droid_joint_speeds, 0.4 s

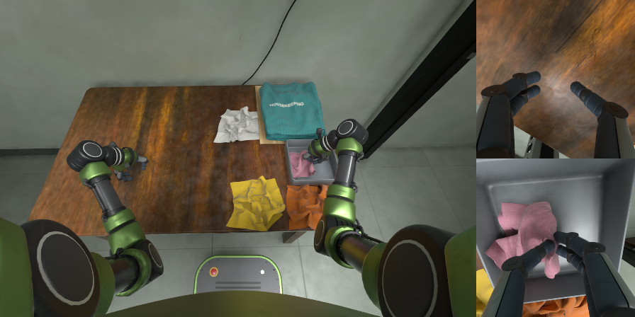R joints 19 14 87 37 -104 75, 554 -319 56, 13 -7 -99, 2 -100 8, 0, tips 0 -9 146, 12 5 147, -12 5 147. L joints 33 4 105 39 -97 100, 479 403 92, 8 9 -99, 60 -80 -2, 44, tips 0 31 146, 12 -30 147, -12 -30 147. Torso joints 621. Base. Head 0 60. Camera 100 0 859, 50 0 -87, 0 -100 0

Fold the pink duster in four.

[0.02, 0.03, -0.12, -0.18, 0.07, -0.10, 1.00, 0.000, 0.000, 0.000, 0.000, 0.000, 0.000, 0.000, 0.000, 0.000, 0.00, 0.00, 0.00, 0.00, 0.00, 0.00, 0.65, 0.000, 0.000, 0.000, 0.000, 0.000, 0.000, 0.000, 0.000, 0.000, 0.000, 0.000, 0.000, 0.000, 0.00, 0.00]
